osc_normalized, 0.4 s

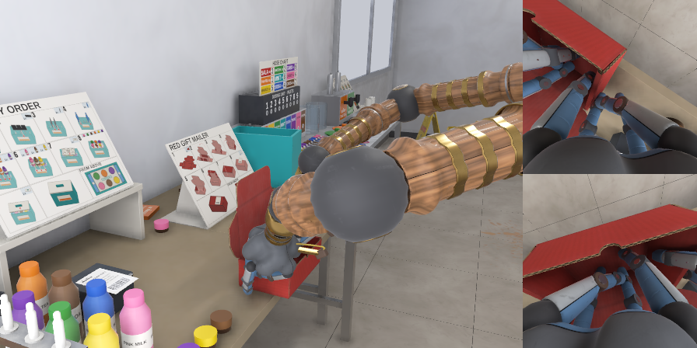R 701 9 790, 23 13 -96, 84 48 27, 0, tips 0 28 159, 30 6 189, -1 36 190, -30 4 189. L 703 143 803, 38 -35 -86, -84 26 -48, 0, tips 0 -24 162, 41 -9 191, -5 -29 188, -33 -3 189. Base. Camera 265 1082 1377, 40 -87 -29, -91 -42 0

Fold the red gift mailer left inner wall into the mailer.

[-0.003, -0.001, 0.000, 0.000, 0.000, 0.000, 1.00, 0.000, 0.006, 0.000, 0.006, -0.003, 0.002, 0.000, 0.001, 0.006, -0.009, -0.004, 0.004, 0.003, 0.008, 0.021, 0.014, 0.063, -0.030, 1.00, 0.000, 0.000, 0.000, -0.047, 0.022, -0.015, 0.030, -0.040, 0.013, 0.000, 0.000, 0.000, 0.000, 0.000, 0.000]
